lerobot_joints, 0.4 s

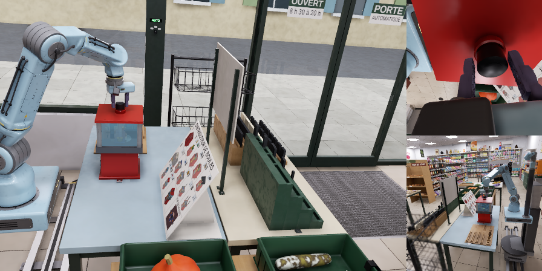R joints 19 20 66 106 -42 80 -76, 411 227 1107, 0 0 -100, 96 29 0, 43. Torso joints 504. Base. Camera 422 -1161 1625, 23 88 -42, 97 -22 9
{"j1.pos": 18.8, "j2.pos": 19.9, "j3.pos": 65.9, "j4.pos": 105.6, "j5.pos": -42.5, "j6.pos": 79.8, "j7.pos": -75.7, "grip.pos": 59, "t1.pos": 504.0, "forward.pos": 0.0, "left.pos": 0.0, "turn_left.pos": 0.0}

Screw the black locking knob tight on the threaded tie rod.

{"j1.pos": 25.5, "j2.pos": 25.3, "j3.pos": 75.6, "j4.pos": 105.4, "j5.pos": -50.3, "j6.pos": 82.9, "j7.pos": -116.1, "grip.pos": 59, "t1.pos": 504.1, "forward.pos": 0.0, "left.pos": 0.0, "turn_left.pos": 0.0}
